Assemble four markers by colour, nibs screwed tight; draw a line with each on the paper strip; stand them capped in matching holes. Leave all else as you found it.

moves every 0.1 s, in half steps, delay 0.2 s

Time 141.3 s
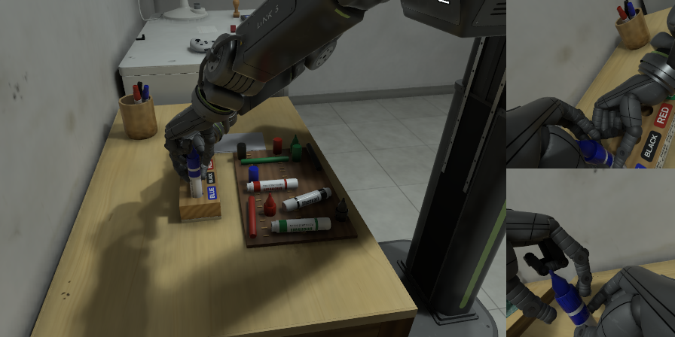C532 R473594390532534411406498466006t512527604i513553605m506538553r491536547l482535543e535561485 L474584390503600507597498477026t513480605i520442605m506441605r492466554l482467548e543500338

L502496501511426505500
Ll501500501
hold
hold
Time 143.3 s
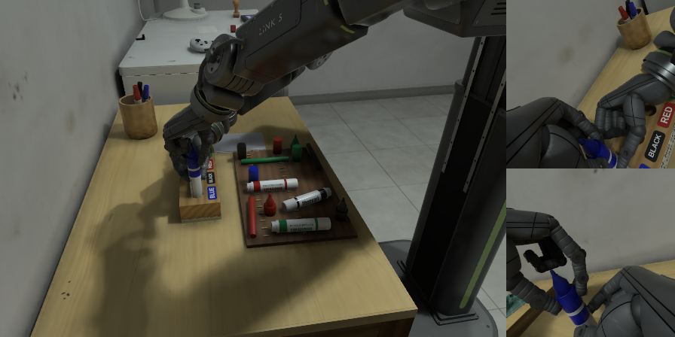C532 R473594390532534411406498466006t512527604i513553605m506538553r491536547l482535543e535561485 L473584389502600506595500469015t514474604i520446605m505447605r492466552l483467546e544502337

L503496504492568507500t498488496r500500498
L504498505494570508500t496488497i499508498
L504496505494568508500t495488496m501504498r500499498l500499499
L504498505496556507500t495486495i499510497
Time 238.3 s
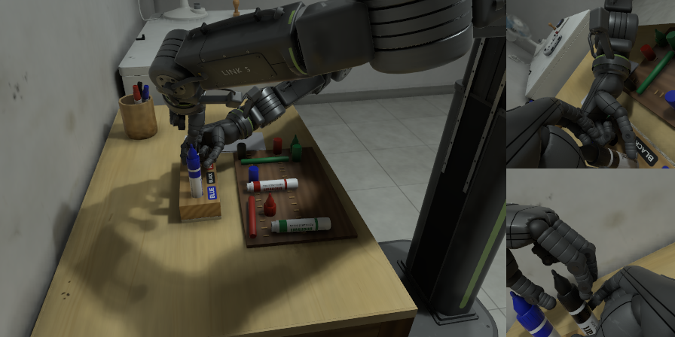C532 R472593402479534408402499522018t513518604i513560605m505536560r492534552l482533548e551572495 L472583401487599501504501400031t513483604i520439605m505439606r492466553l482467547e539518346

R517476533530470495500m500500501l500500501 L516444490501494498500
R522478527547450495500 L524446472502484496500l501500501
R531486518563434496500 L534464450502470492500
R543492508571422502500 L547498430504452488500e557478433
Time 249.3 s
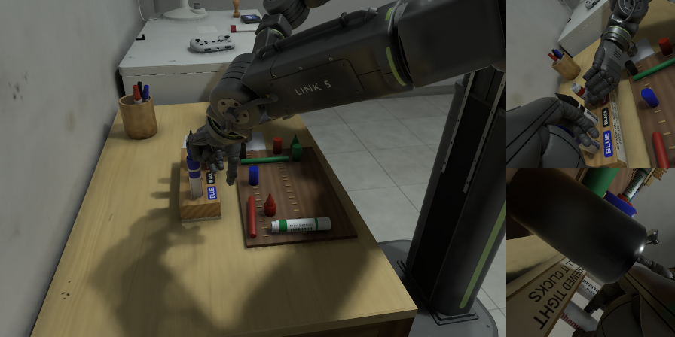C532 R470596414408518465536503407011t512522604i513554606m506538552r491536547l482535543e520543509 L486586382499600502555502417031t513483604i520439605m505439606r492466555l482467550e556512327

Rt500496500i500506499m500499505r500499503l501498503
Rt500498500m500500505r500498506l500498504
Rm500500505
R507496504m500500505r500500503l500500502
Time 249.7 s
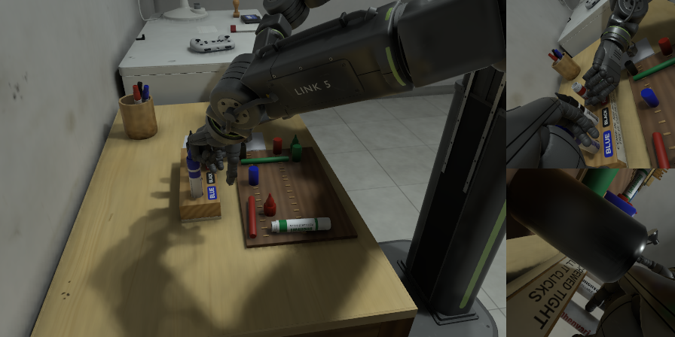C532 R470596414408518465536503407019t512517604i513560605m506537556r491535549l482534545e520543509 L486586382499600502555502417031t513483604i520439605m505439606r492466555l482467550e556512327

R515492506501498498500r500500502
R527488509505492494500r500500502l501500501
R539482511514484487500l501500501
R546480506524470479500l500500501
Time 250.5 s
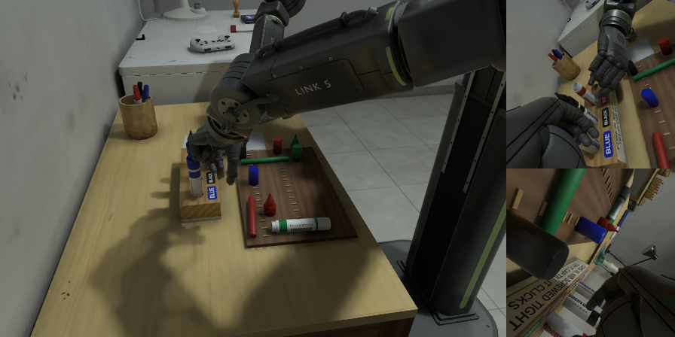C532 R477593415414529457547508412019t512517604i513561605m506537562r492534555l482533549e518535515 L486586382499600502555502417031t513483604i520439605m505439606r492466555l482467550e556512327

R563502425553416475500
R561510421545414478500
R551518427533414479500
R540520444522426480500
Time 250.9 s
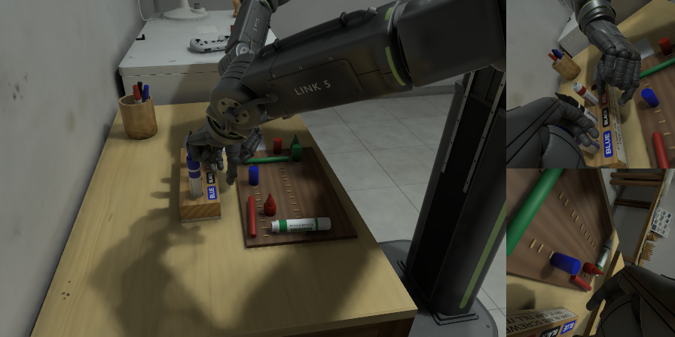C532 R488593405449562440584520449019t512517604i513562605m506537562r492534555l482533550e512528504 L486586382499600502555502417031t513483604i520439605m505439606r492466555l482467550e556512327

R527516464513442484500
R516510481505462489500
hold
hold
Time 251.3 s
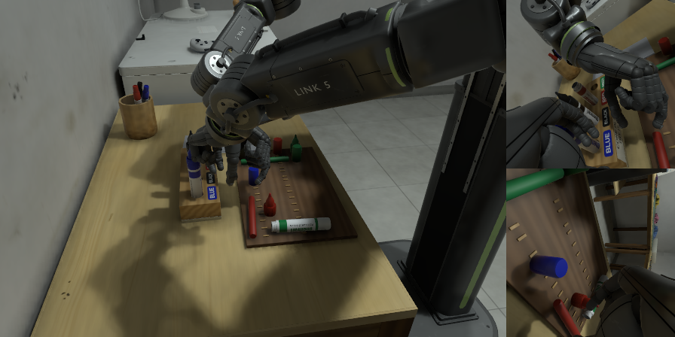C532 R496597394482575436598515489019t512517604i513562605m506537562r492534555l482533550e513531481 L486586382499600502555502417031t513483604i520439605m505439606r492466555l482467550e556512327

hold
hold
hold
R503510504500498500500t500505500i500495500
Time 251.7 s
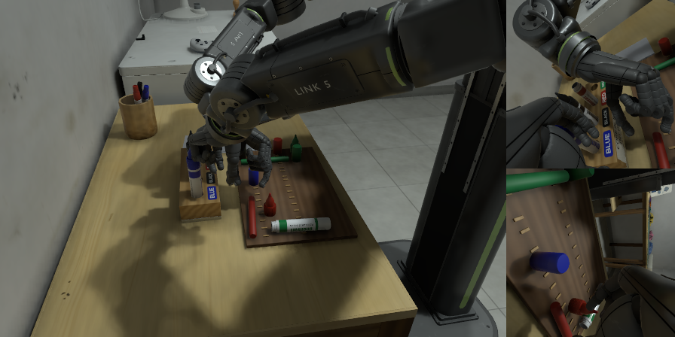C532 R497598393492576436599512502019t512517604i513562605m506537562r492534555l482533550e515532475 L486586382499600502555502417031t513483604i520439605m505439606r492466555l482467550e556512327

R504522506501498498500
R504536506501498498500
R503544508501498498500t500504499i500496499l500500499
R502540505t500501500i500499500l501500500
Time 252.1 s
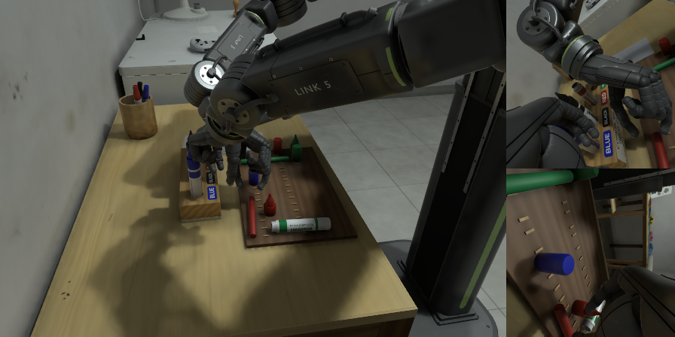C532 R497600393493576436599511503013t512521604i513557605m506537562r492534555l482533550e515533474 L486586382499600502555502417031t513483604i520439605m505439606r492466555l482467550e556512327

R502530505t500502500i500497500
R501516503t501506499i501493499m500500498r500500498l500500498
Rt500501500i500499500m499500500r500500501l499500500
Rt500498501i500503501r500500501l500500501
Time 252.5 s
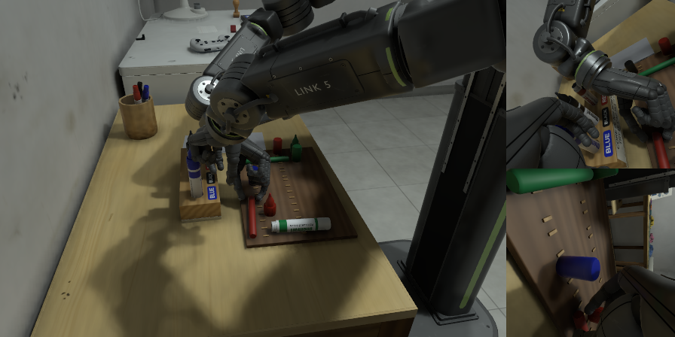C532 R497607393495577436599510504009t513524604i513555605m506537562r492534555l482533550e519537470 L486586382499600502555502417031t513483604i520439605m505439606r492466555l482467550e556512327

R504498502r500500501
Rm500500501l501500500
Rt500499500i499502500
R504498502500498500500t500507500i500495500
R502498501t500506500
R500498500499496502500t500506500i501494500
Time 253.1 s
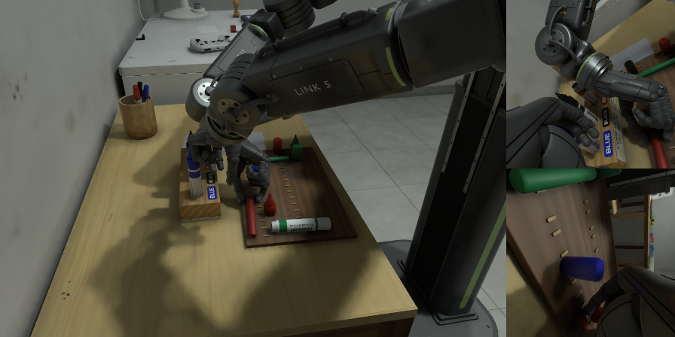C532 R497608394494577436599510504010t513523605i513555606m505537562r492534556l482533550e519537469 L486586382499600502555502417031t513483604i520439605m505439606r492466555l482467550e556512327

R499498502499496502500t500506500i501494500
Rt500504499i500495499
R501500503t501508497i501491497m500500498r500500498l500500498
Ri501491496m500500497
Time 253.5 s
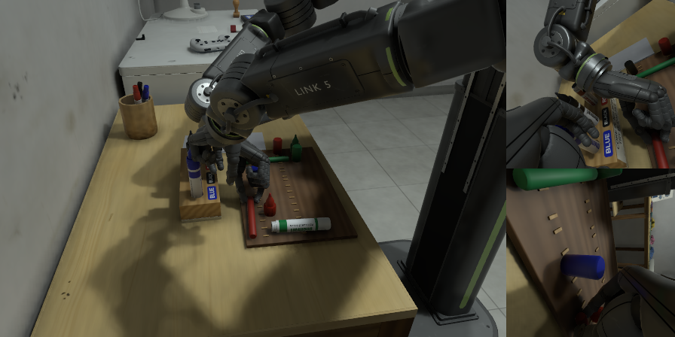C532 R497608393495576436599511506003t513528605i513551606m505537562r492534556l482533550e520537467 L486586382499600502555502417031t513483604i520439605m505439606r492466555l482467550e556512327

R504498502t501505498i501495498r500500497l500500498
R505488503498502499500i501496498m500500497l500500498
R507476504497504496500r500500498
R513456505497514487500m500500498r500501498l500501499
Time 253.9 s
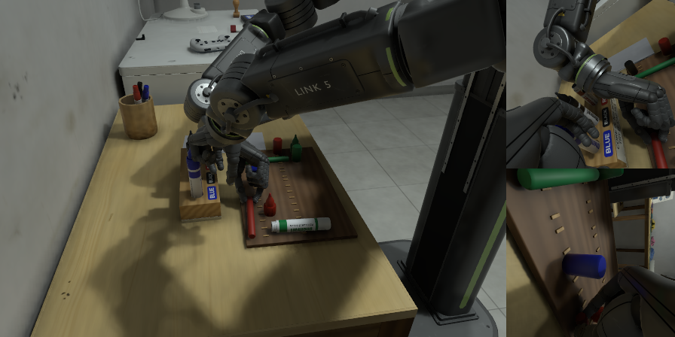C532 R497608393496576436599511506002t513529605i513549606m505537560r492534554l482533548e520537467 L486586382499600502555502417031t513483604i520439605m505439606r492466555l482467550e556512327

R525436508496528473500
R538418513491546457500
R548404520487562442500
R553396525485572432500t500506498i500493498m500500499l500500499
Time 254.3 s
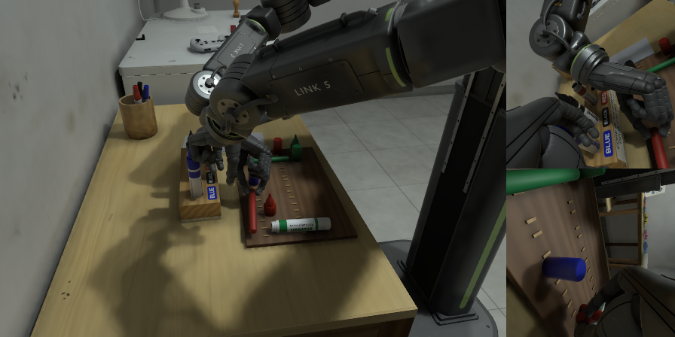C532 R499602393496576435600505499002t513529604i513550605m505537558r492534551l482534546e517536474 L486586382499600502555502417031t513483604i520439605m505439606r492466555l482467550e556512327

R548392529483576424500t500507498i501493498m500500498r500501499
R540390532481578423500t500508498i501492498m500500498r500501498l500501498
R529388535479578422500t501509497i502491497m500500498
R516388540479578422500m500500498r500501498l500501498
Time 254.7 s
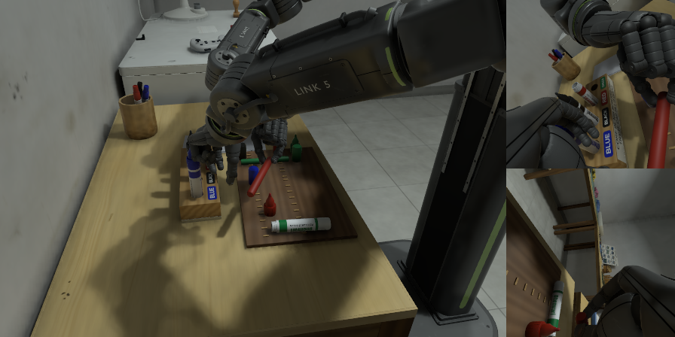C532 R506586396496573431587469462002t513529604i513550605m505537557r492535550l482534546e515536498 L486586382499600502555502417031t513483604i520439605m505439606r492466555l482467550e556512327

R503388542477578421500i501491497m500500498
R489394544477578421500m500501498r500500498
R475400544477576421500
R462412543479576422500
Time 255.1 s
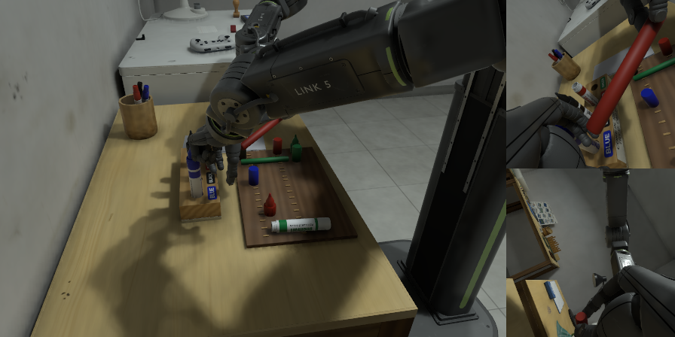C532 R510567402494567426540434437002t513529604i514549605m505537554r492536548l481535543e520538518 L486586382499600502555502417031t513483604i520439605m505439606r492466555l482467550e556512327

R450424542480578420500
R437440540482578421500
R428458535482578421500
R422478530482578421500
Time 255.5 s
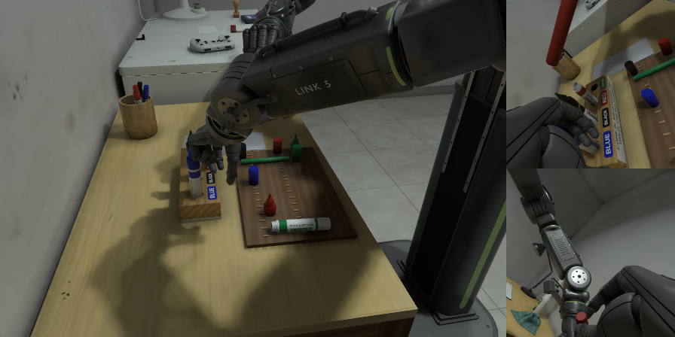C532 R504551409489562422478422441002t513529604i513549605m505538553r492536547l481535543e527539530 L486586382499600502555502417031t513483604i520439605m505439606r492466555l482467550e556512327

R417498525484580422500e503540459
R416518520483580424500e496542442
R415534513485580425500
R419546505483576428500
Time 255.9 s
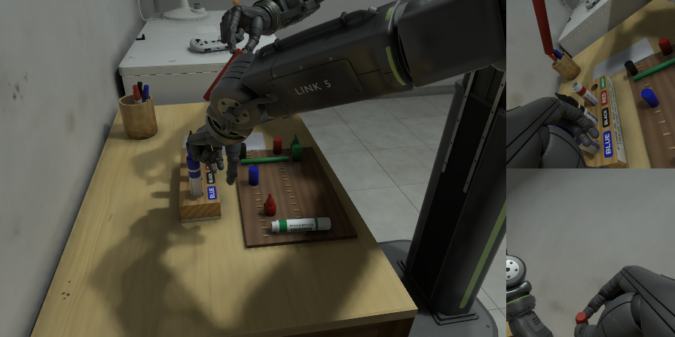C532 R493545414483560422430437466002t513529604i513549605m505538553r492536547l481535543e530544528 L486586382499600502555502417031t513483604i520439605m505439606r492466555l482467550e556512327

R426554500485572434500
R440554499488560444500
R456544498491546460500
R474528498495530475500e495508457
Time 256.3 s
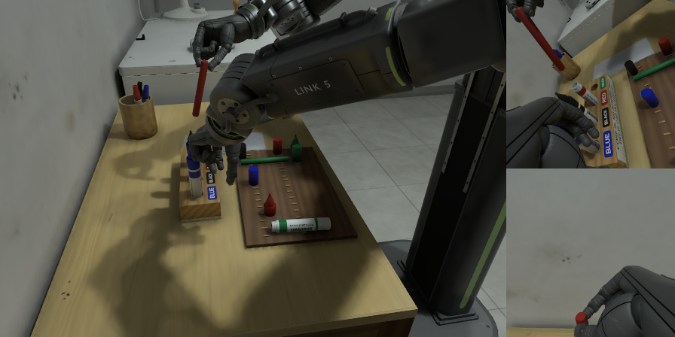C532 R476552416475562426403479514002t513529604i513549605m505538553r492536547l481535543e529551515 L486586382499600502555502417031t513483604i520439605m505439606r492466555l482467550e556512327

R488516501498516486500
Rt500508498i501493498
Rt500505499i500496499m500499501r500500501
Ri501496499m500499502r500500502l501499502
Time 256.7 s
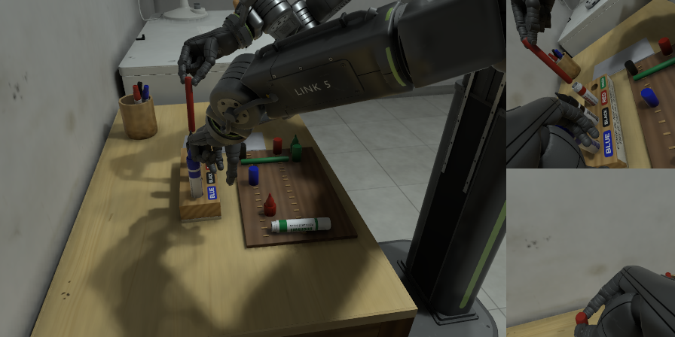C532 R470558415472564428406497534002t513529604i513549605m505538553r492536547l481535543e528554507 L486586382499600502555502417031t513483604i520439605m505439606r492466555l482467550e556512327

R502498501t501504499m500499503r500499503
hold
R500502500
R497504501501500498500
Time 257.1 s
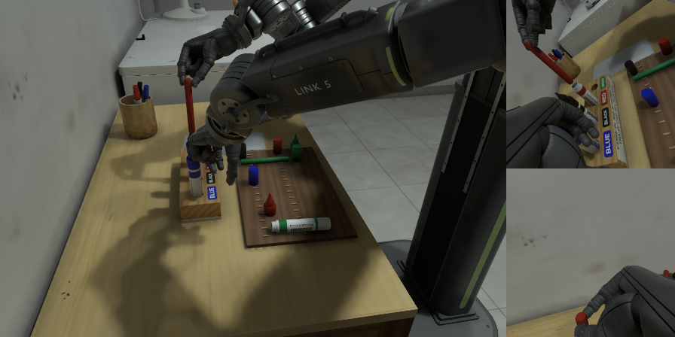C532 R470558415472565429407499536002t512529604i513550606m505537554r492536548l482534544e528554507 L486586382499600502555502417031t513483604i520439605m505439606r492466555l482467550e556512327

R497508501
R497508501
R499510502501500498500
R501510503
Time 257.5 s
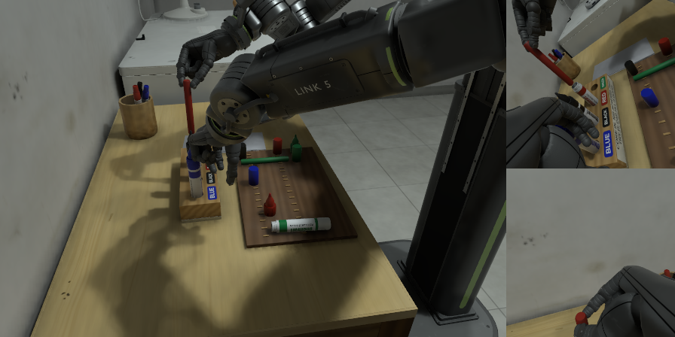C532 R470559415473565429407499536002t513529605i514550606m505537556r492535550l482534545e528554506 L486586382499600502555502417031t513483604i520439605m505439606r492466555l482467550e556512327

R501510503
R501510503
R502512501
R502510501
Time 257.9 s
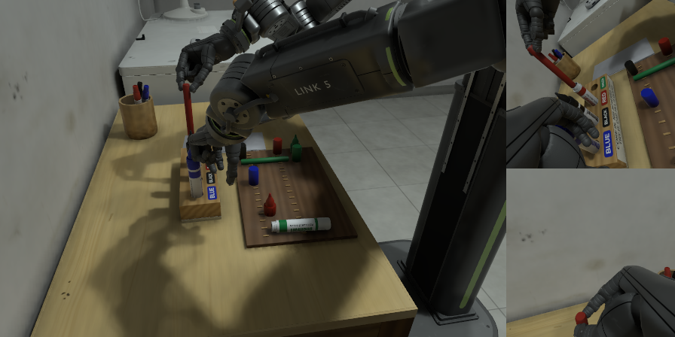C532 R469561415473566430407500536002t513529605i514550606m505537556r492535550l482534545e529554506 L486586382499600502555502417031t513483604i520439605m505439606r492466555l482467550e556512327

hold
hold
R503500504
hold
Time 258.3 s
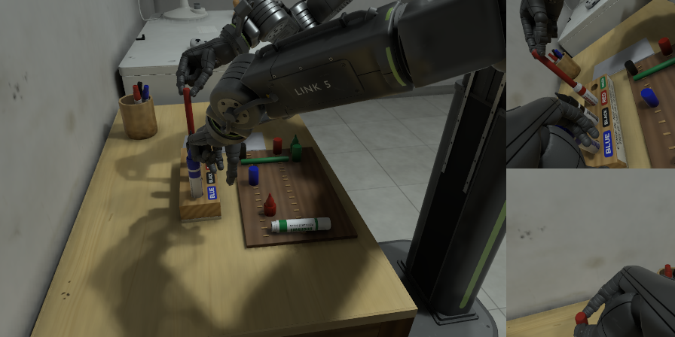C532 R469563415473566430407500536002t513529605i514550606m505537556r492535550l482534545e529555506 L486586382499600502555502417031t513483604i520439605m505439606r492466555l482467550e556512327

hold
hold
R502506501 L516502504
R502516501 L533508506
R502532501 L560516510
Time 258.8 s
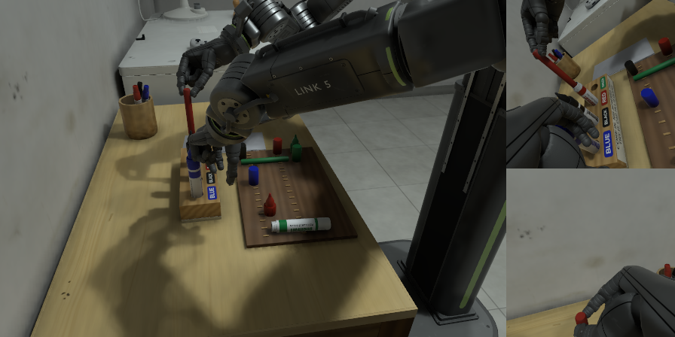C532 R469563415473566430407500536002t513529605i514550606m505537556r492535550l482534545e529555506 L486586382499600502555502417031t513483604i520439605m505439606r492466555l482467550e556512327

R502546501 L578524515
R502558501e515516501 L586530517
R501564503e517516502 L579534516
R501564503e516514499 L559530512
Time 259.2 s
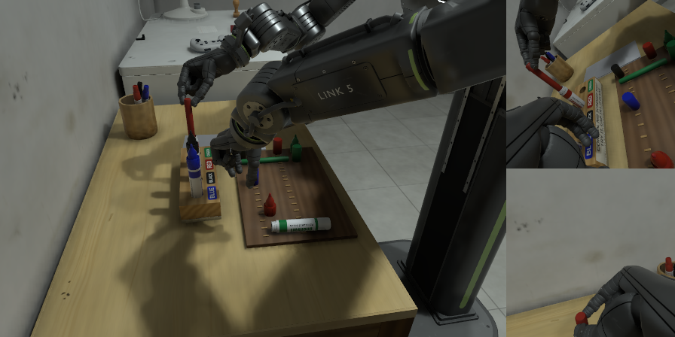C532 R469569415473566430407500536002t513529605i514550606m505537556r492535550l482534545e531557506 L496589383499600501555502417031t513483604i520439605m505439606r492466555l482467550e560511324

R501560503 L540524509
R501548503 L521514506
R501534503
R501518503
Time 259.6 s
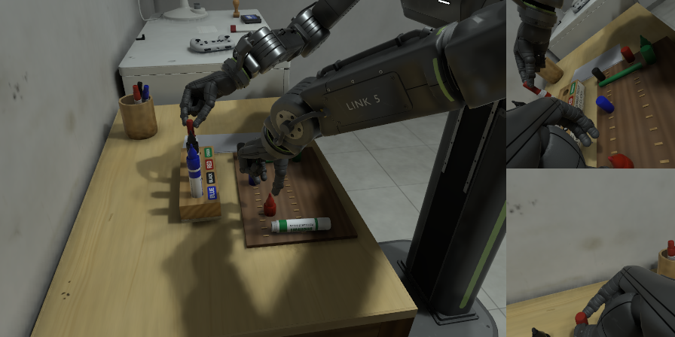C532 R469579415473566430407500535002t513529605i514550606m505537556r492535550l482534545e534559506 L505594385499600501555502417031t513483604i520439605m505439606r492466555l482467550e564512322

hold
hold
hold
Rt500503499i500496499m500500501l500500501
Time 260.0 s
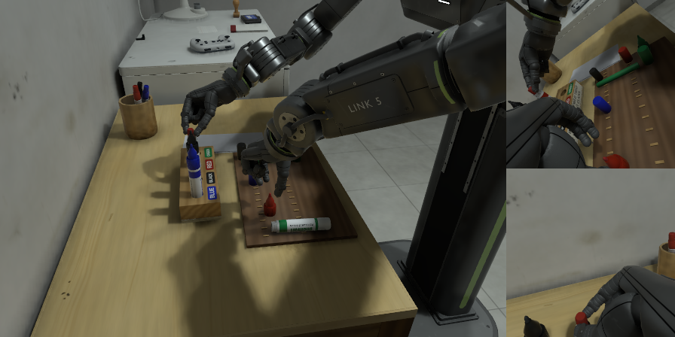C532 R469583415473566430407500536002t513529605i514550606m505537556r492535550l482534545e535561506 L506595385499600502555502417031t513483604i520439605m505439606r492466555l482467550e564513322

Rt500501500i500499500
Rt500499500i500501500m500500499l500500499
Rt500499500i500501500m500500499l500500499
Rt500498500i500502500
Rt500497500i500503500
Rt500495500i500506500m500500501r500500501l500500501
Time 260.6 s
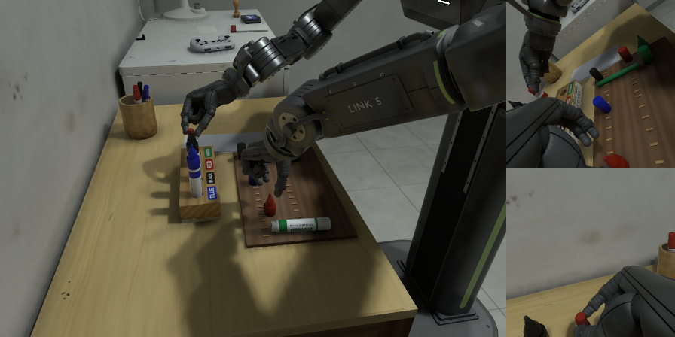C532 R469583415473566430407500536004t513527605i513551606m505537556r492535550l482534545e535561506 L506595385499600502555502417031t513483604i520439605m505439606r492466555l482467550e564513322

Rt500491500i499509500m500500504r500499502l501499502
Rt500493500m500500504r500499504l501498503
Rm500500504
Rm500500502
